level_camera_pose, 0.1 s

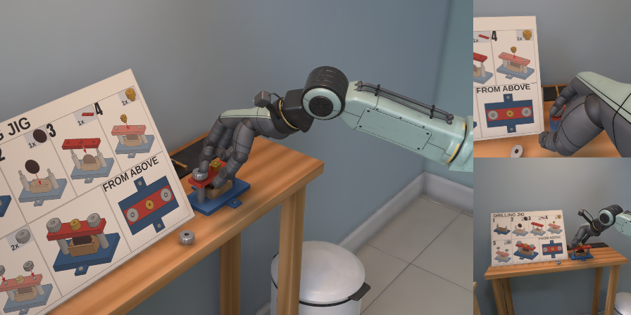R -42 694 1126, -51 82 -27, -46 0 89, 21, tips 19 28 149, 20 84 150, 8 52 89, -13 49 80. Base. Camera 801, 0 51 86, 100 0 0
R490674531449582473454500589021t500500500i500500500m500500500r500500500 B500500500

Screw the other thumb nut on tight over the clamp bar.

R489679523447582479464500593021r500499500
